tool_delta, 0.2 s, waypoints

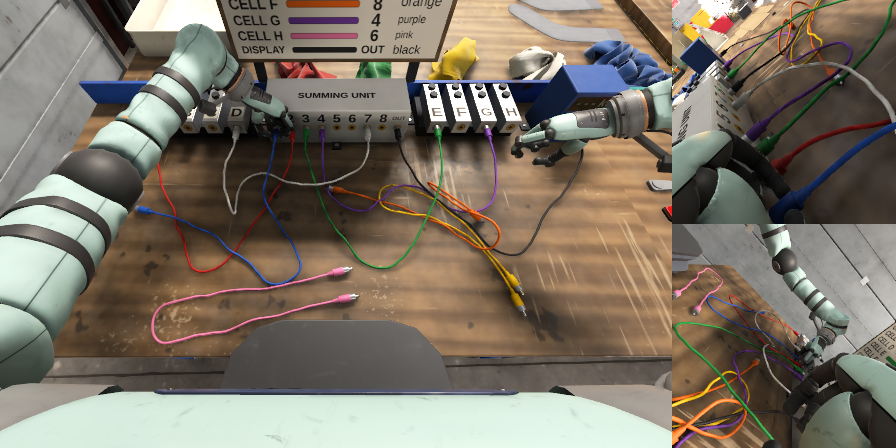R 320 385 318, -29 96 4, -94 -30 14, 14, tips 14 21 91, 14 58 92, 5 36 62. L -133 485 469, 1 100 -8, -100 0 -2, 6, tips 15 -25 90, 15 -49 92, 6 -38 53. Base. Head 0 57. Camera 528, 0 89 45, 100 0 0

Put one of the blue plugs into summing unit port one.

R500500500500500500501t500500500i500500500m500500499 L500499500500500500508t499504500i499491499m500501506 B500500500
